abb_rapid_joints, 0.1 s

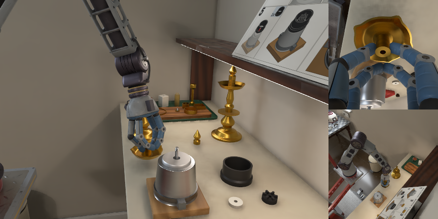R joints 60 28 124 -38 34 33, 439 -432 68, -30 -17 -94, 50 -87 0, 17, tips 19 -17 146, 18 16 146, -18 5 142, -18 -6 142. Torso joints 380. Base. Camera -249 -338 426, 93 -18 -33, -19 -98 2
MoveAbsJ [60.3,28.0,123.7,-37.9,34.3,32.6], vmax, fine, tool0;
g_MoveTo 17.0;
Set_thumb [18.6,-16.6,146.2];
Set_index [18.4,16.4,146.4];
Set_middle [-18.4,5.4,141.9];
Set_ring [-18.4,-5.5,142.1];
Set_torso [380.0];
Set_base [0.0,0.0,0.0];

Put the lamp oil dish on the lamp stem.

MoveAbsJ [60.3,27.7,123.5,-37.4,34.7,32.1], vmax, fine, tool0;
g_MoveTo 2.6;
Set_thumb [18.6,1.2,138.5];
Set_index [18.4,-8.1,134.8];
Set_middle [-18.4,-7.3,134.8];
Set_ring [-18.4,6.7,135.6];
Set_base [-0.2,0.0,0.0];
